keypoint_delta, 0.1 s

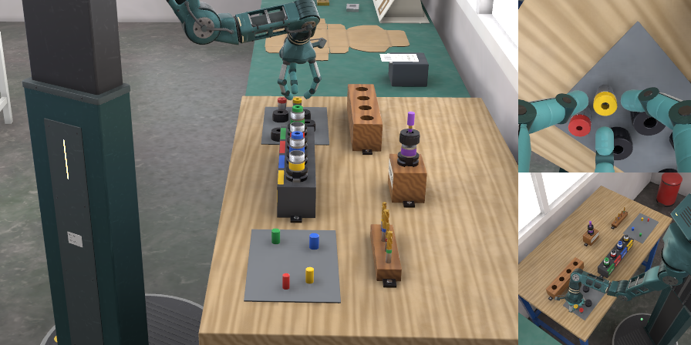R 96 793 2202, 0 100 -1, 20 -1 -98, 36, tips 0 -26 152, 23 13 152, -23 13 152. Base. Camera 849, 0 42 91, 100 1 0

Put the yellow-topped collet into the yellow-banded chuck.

R500512499501500493498500507t500503500i496498500m502499500 B500500500
